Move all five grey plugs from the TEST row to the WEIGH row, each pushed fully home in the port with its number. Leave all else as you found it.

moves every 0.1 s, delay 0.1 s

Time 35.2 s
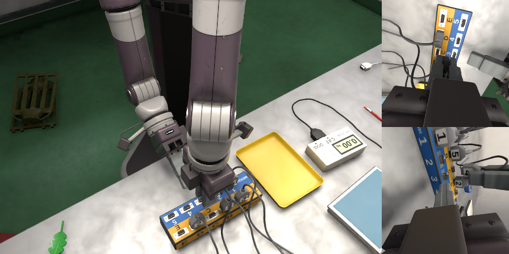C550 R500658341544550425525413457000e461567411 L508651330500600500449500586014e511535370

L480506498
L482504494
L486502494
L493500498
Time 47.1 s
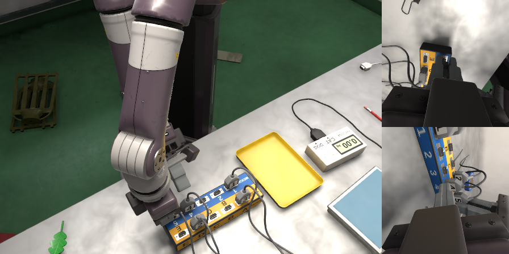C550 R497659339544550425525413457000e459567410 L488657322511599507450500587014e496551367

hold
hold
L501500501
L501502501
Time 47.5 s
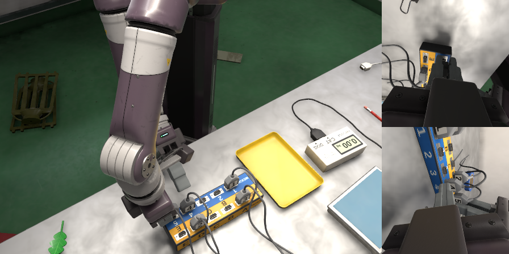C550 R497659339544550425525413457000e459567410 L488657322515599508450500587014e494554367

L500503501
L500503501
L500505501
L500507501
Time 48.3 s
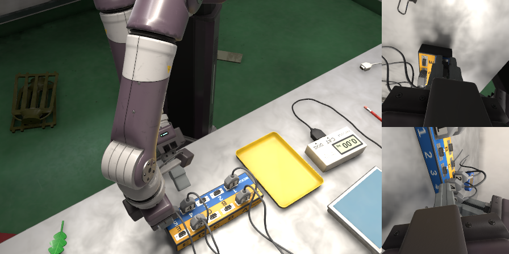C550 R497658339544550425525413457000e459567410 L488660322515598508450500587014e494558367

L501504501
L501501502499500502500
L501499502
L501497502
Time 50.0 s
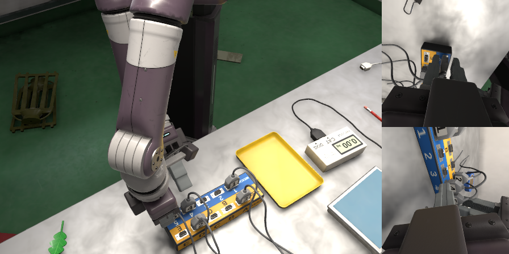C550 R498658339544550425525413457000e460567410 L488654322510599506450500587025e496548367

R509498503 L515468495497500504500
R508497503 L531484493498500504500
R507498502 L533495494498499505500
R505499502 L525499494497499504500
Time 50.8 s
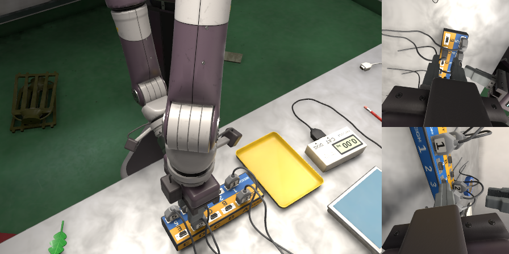C550 R503658340545550426526413457000e463567412 L501641318500600500450500586025e508535368

R504499495 L500508502
R508499488 L500519502
R510500483500501500500 L500527502
R512500480 L499531502
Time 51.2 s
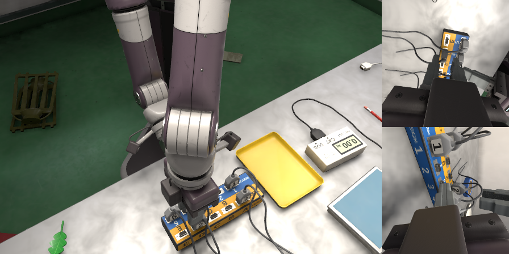C550 R505658337545550426526413457000e464569411 L501645318500600500450500586025e508538367

R511502481 L499528501500500500500
R509504485 L499522501
R506504491 L500514502
R503503495 L500507502
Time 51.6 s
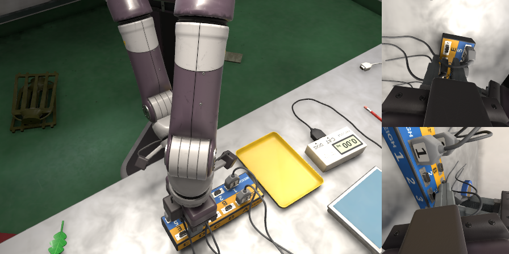C550 R510660328544550426525414457000e465576410 L501658318500600501450499586025e507549365

R501501498 L500502501
L499500501
hold
L499499501500500500475
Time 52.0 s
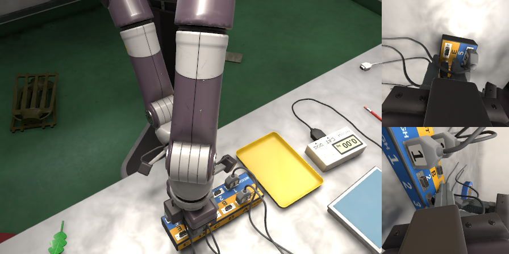C550 R511661327544550425525413457000e465579411 L501660318500600500450500586025e507551365

hold
L500498501
hold
R500499502
R500501502
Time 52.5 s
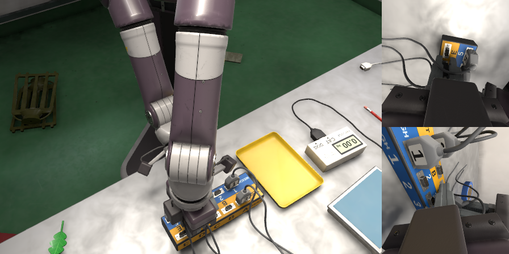C550 R511661327544550425525413457000e465579411 L501660318500600500450500586014e507551365

R499504501
R499505501
R499506501 L500497502
R499507502 L500494502
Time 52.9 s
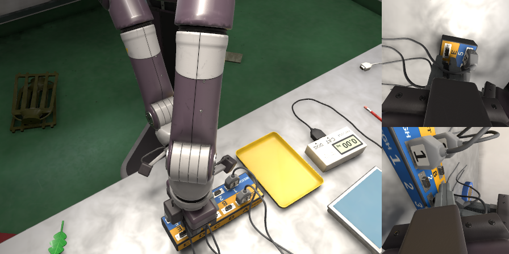C550 R511662327544549425525413457000e465581411 L501660318499600499450500586014e508551365

L500491502
L500488502
L499487502
L499490502
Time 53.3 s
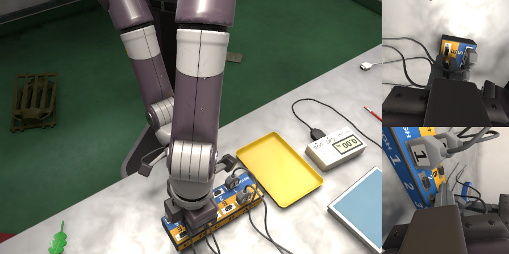C550 R511662326544549425525413458000e464581411 L501659318499600499450500586014e508550365

R499506502 L500495499
R498500502
R499494503 L500498501
R499493502
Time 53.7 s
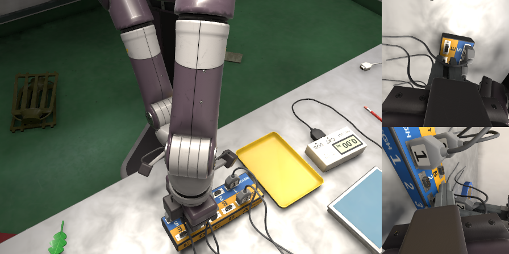C550 R511662327544549425525413457000e465581411 L501656318500600500450499586013e508548365

L499497503
hold
hold
R492495513 L495488496
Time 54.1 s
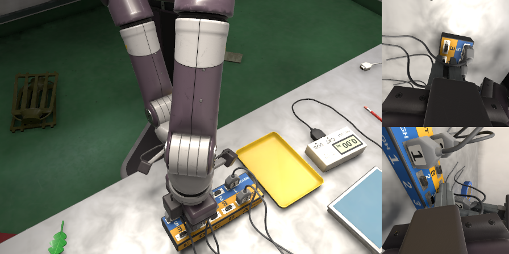C550 R511660327544550425525413457000e465578411 L501656318500600500450500586014e507547366

R485492527 L491475492
R485493535 L495463491
R490498537 L504459494
R508500532 L519470507
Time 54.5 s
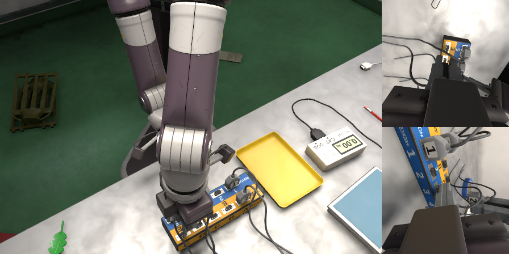C550 R506658336544550425525413457000e464569412 L499646315500600500450500586014e507541366

R525501525 L531486523
R527501520 L532497533
R520499515 L524505538
R510499508 L510516539500500499500
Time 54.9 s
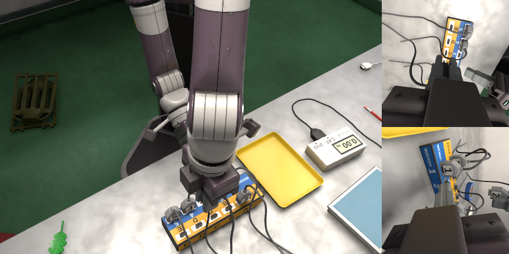C550 R514659348544550425525413457000e471567417 L510639322499600500450500586013e513529370

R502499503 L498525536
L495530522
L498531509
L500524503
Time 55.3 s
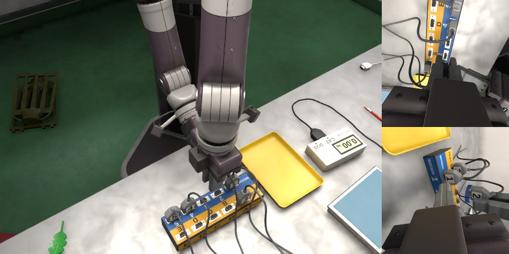C550 R516658350544550425525413457000e473567418 L512649336500600500450500586013e514531372

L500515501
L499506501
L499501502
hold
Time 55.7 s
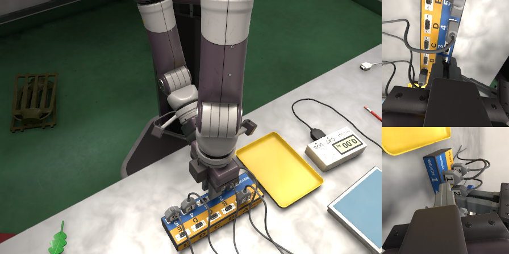C550 R516659349544550425525413457000e473567418 L512657336500600500450500586014e513538370

hold
L500500501503500495500
L499501501506500490500
L498501501507500489500
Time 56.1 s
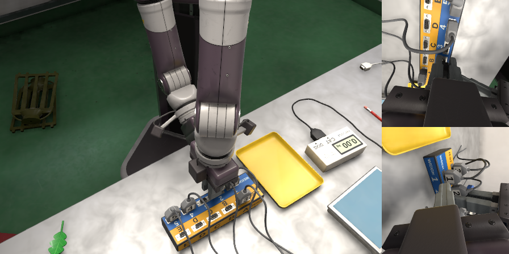C550 R516659349544550425525413457000e473567418 L512657337503600502450500586014e512538369

L499501501506500489500
L500500501503500493500
hold
hold
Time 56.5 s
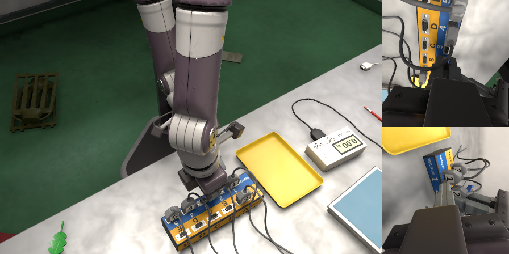C550 R516659349544550425525413457000e473567418 L512658336517598510449500586013e507543368

L500500502
L500502502
L500503501
L500503501
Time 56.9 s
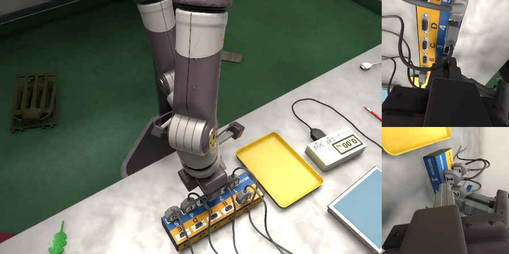C550 R516659349544550425525413457000e473567418 L512659337517598510450500586014e507543368

L500505501
L500507501
L500509501
L500511501
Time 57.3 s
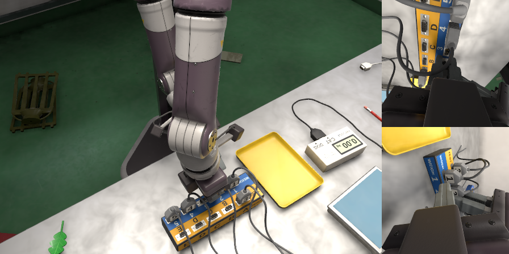C550 R516658350544550425525413457000e473567418 L512660336518598510449500586014e507545368

L500510501498500503500
L501507501497500505500
L501504501
R500499500 L500501502499500502500
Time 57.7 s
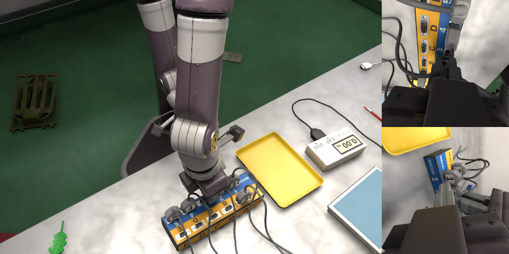C550 R516658350544550425525413457000e473568418 L512661336515598509449500586014e508545368

L500499502
L500497502
L500497502499500501500
L500497501
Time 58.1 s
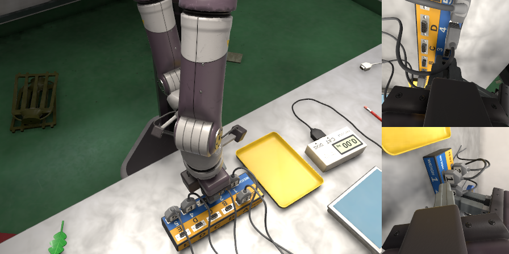C550 R516659349544550425525413457000e473567418 L512661336513599508449500586014e508544368

L500497501
hold
L500497501500500499511
hold
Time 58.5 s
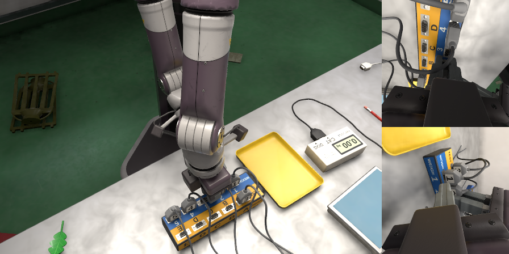C550 R516658349544550425525413457000e473567418 L512661337513599508449500586014e509543368

L499498501
hold
R499499500 L499498501
R494499497 L498487500
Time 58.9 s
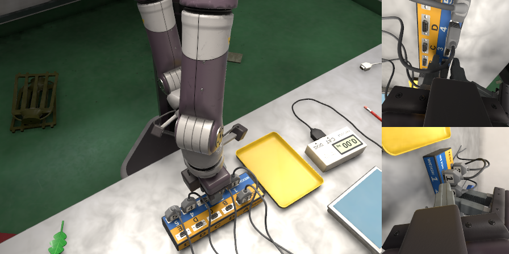C550 R516658350544550425525413457000e473567418 L512660336513599508449500586025e509543368

R489498494 L496473500499500501500
R484497491 L495462499498500503500
R481498488 L498458497498500504500
R482498488 L513468494498500505500
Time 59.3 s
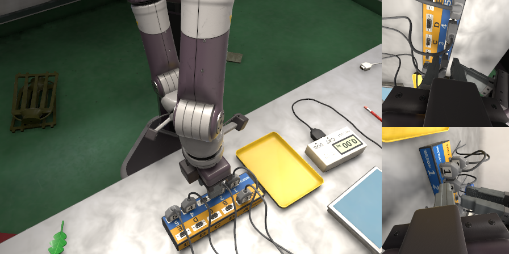C550 R512658346544550425525413457000e470567416 L511650336511599506449501586025e509534370

R483498489 L528482491497500506500
R487498491 L531493492497500506500
R491498494 L525499494497500505500
R495499498 L513500497
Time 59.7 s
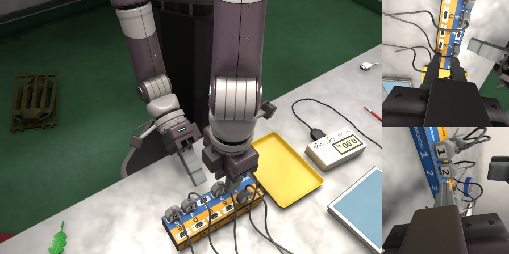C550 R505658341544550425525413457000e465567413 L520641332502600502449500586025e518526372

hold
hold
R499498501
R500498500 L500502502
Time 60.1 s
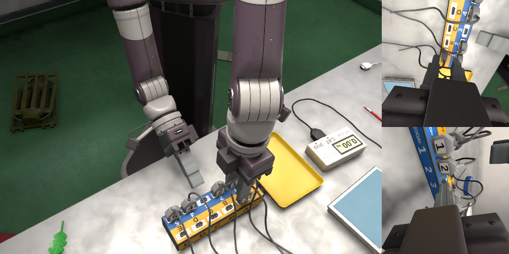C550 R504658340544550425525413457000e464567412 L524641331500600500450500586025e521527372

R503499496 L504515505
R506500491 L508528508
R509500484 L506530506
R511501482 L501524502
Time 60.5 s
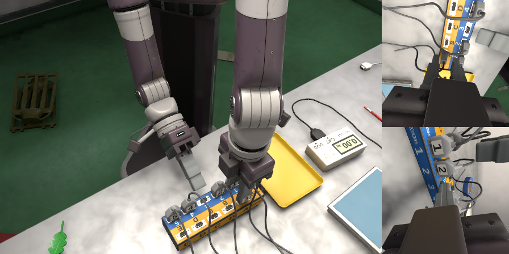C550 R505658338544550425525413457000e464568412 L525648333500600501449500586025e522532371

R510503483 L499517501
R508504486 L500512502499500500500
R505504492 L505507505
R503502496 L509503507
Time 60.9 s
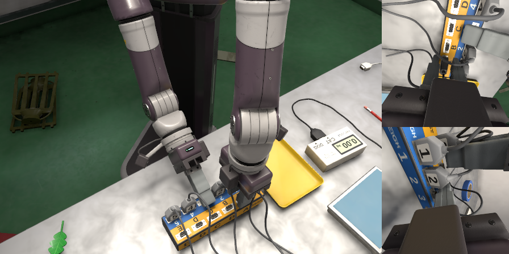C550 R510660330544550426525414457000e465576411 L526657333500600500450500586025e523539369

R502500499 L506500505
hold
R499499501
L499499501500500500490
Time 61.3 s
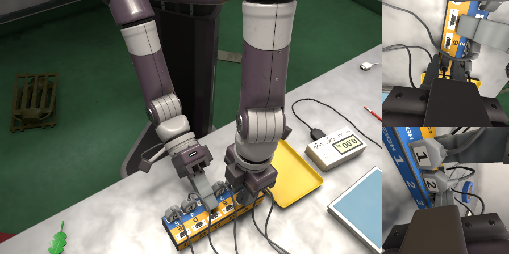C550 R511661328544550425525413457000e465578411 L529658335500600500450500586024e525539369

L500499501500500500490
L500499501500500500492
L500499501500500500492
L500499501500500500493
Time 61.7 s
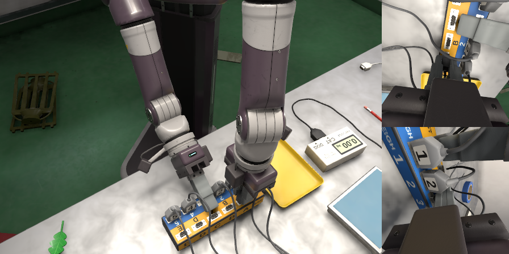C550 R511661328544550425525413457000e465578411 L528658334500600500450500586014e525539369

L500499501500500500493
hold
R499502501
R500504501
R500505502 L500498501
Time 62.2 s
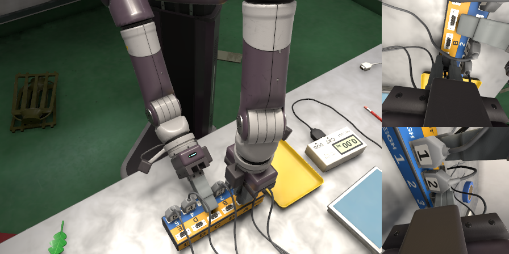C550 R511662328544550425525413457000e465579411 L528658334500600500450500586014e525539369

R500507502
L500495501
L500492501
L500489501
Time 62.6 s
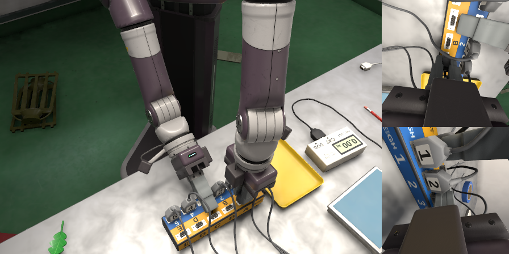C550 R511662328544549425525413458000e465581411 L528658334500600499450500586014e525540369

L499487502
R499508502 L499488502
R499506502 L500494500
R499500503 L501497498
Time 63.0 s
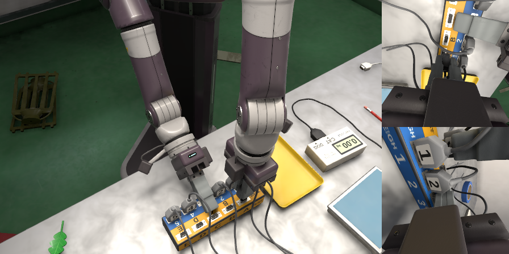C550 R511662328544548424524412459000e465582412 L528654335500600500450500586014e525536370

R499494503
R500493502
hold
hold
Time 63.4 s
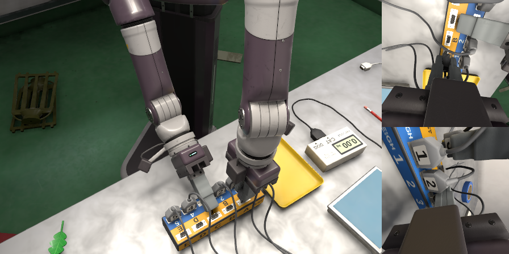C550 R511660328544550425525413457000e465578411 L529654334500600500450500586014e525536370

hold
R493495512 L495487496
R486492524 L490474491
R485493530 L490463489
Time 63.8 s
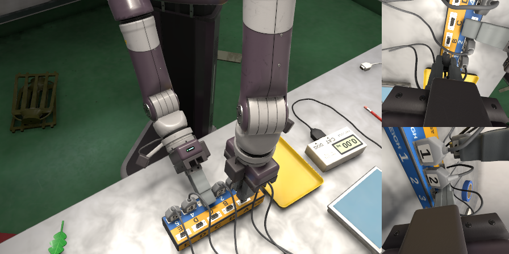C550 R509659332544550425525413457000e465575411 L527650333500600500449500586014e524534370

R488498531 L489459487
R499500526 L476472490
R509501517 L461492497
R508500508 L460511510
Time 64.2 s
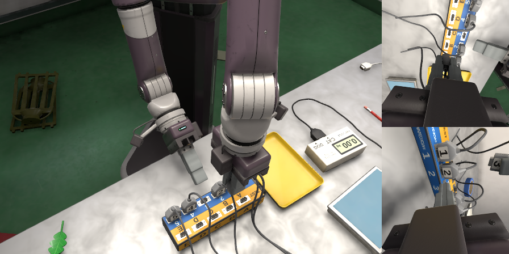C550 R507658343544550425525413457000e465567413 L519637328500600500449500586014e520525372

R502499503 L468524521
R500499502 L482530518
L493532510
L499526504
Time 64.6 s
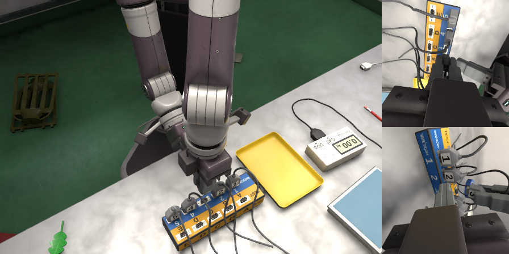C550 R508658344544550425525413457000e467567414 L507648334500600500450500586014e511530372

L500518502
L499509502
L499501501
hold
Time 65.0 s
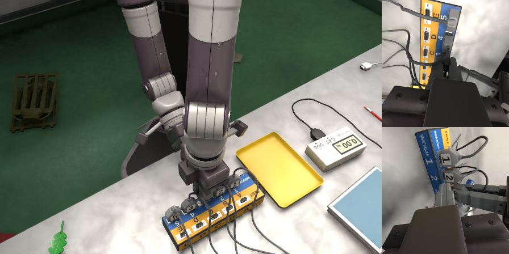C550 R508659344544550425525413457000e467567414 L507655334500600500450500586014e510537370

hold
L499500500498500504500
L499501499495500508500
L501500500494501509500
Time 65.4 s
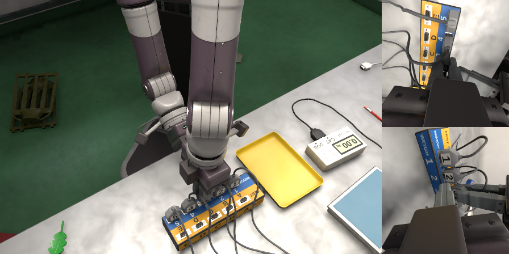C550 R508658344544550425525413457000e467567414 L507655334496600498450500586014e511537370

L502498502495500509500
L501498502497500505500
hold
hold
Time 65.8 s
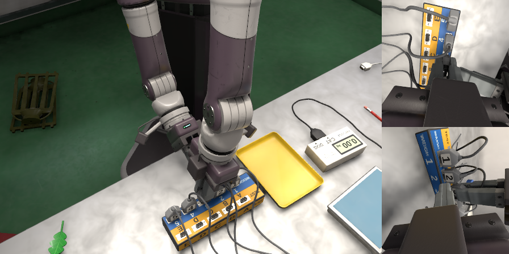C550 R508658344544550425525413457000e467567414 L507655334486599492450500587014e516537372

L499500500
L499502501
L499503501
L499503501
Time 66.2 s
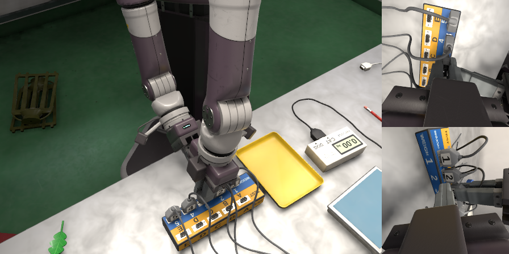C550 R508658344544550425525413457000e467567414 L507656334486599492450500587014e516537371

L499505501499500500500
L500507501
L500509501
L500511501
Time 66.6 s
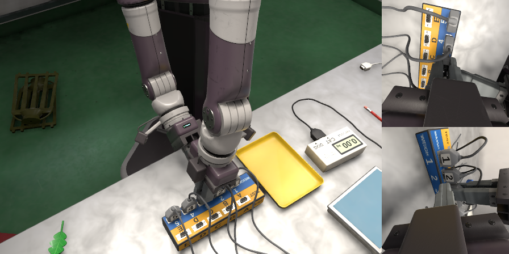C550 R508658345544550425525413457000e467567414 L507657334485599491450500587014e516539371

hold
L499508501
L499505501
L499502501
L499499501
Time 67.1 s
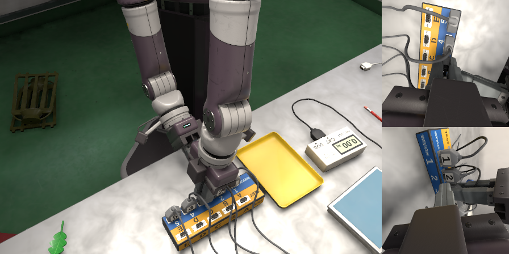C550 R508658345544550425525413457000e467567414 L507658334485598491450500587014e516540371

L499498501
L499497501
hold
hold
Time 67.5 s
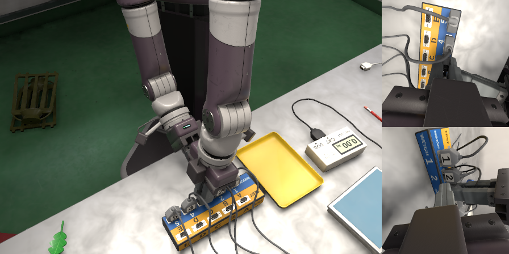C550 R508659344544550425525413457000e467567414 L507658334485599492450500587014e516539371

L500497501500500500511
hold
hold
hold
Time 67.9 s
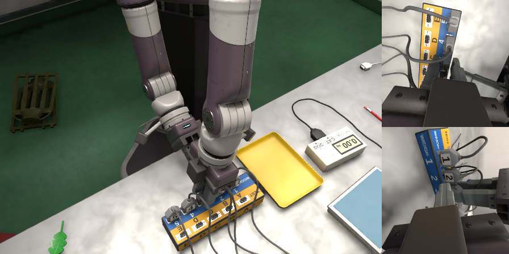C550 R508658344544550425525413457000e467567414 L507658334485599492450500587025e516539371

R496498503 L499493501
R489496506 L499482501
R482494510500500500540 L499470503
R477494513 L500461504
R475493513 L500461510500500500535
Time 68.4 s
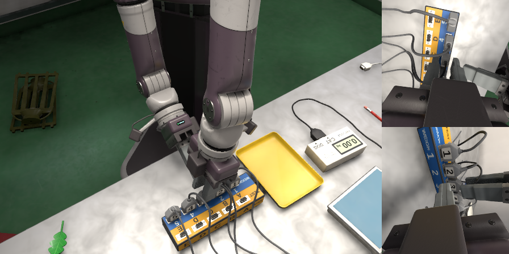C550 R504657347544550426525414457000e465564414 L507650334486599491450500587025e516532373

R476493512 L501466520
R479495511 L502474525
R484496508 L503483524
R490497505 L502490518
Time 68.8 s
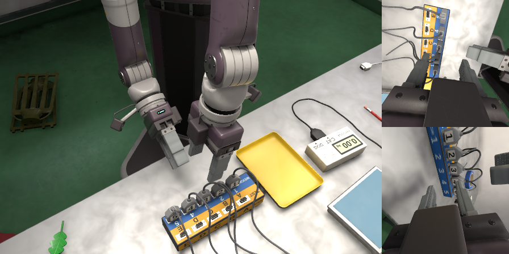C550 R494655352544550426525414457040e460559414 L508636340486598491450501587060e517518381

L500496509
L500499503
hold
hold
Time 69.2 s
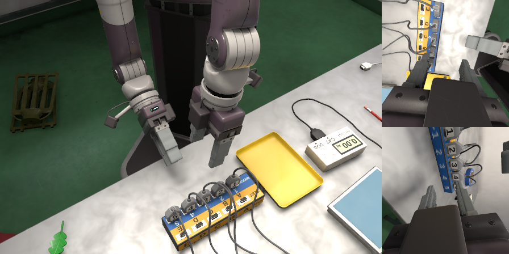C550 R491654353544550426525414457040e458558413 L508633345485599491450500587060e517515384

hold
hold
hold
R499499501
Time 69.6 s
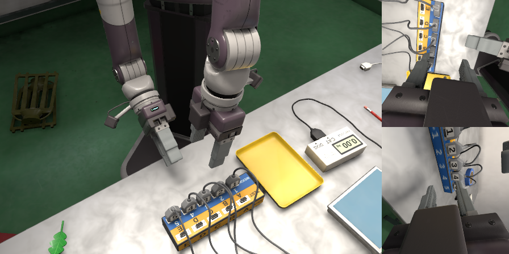C550 R491654353544550426525414457040e458558413 L508633345485599491450500587060e517515384

hold
hold
hold
hold
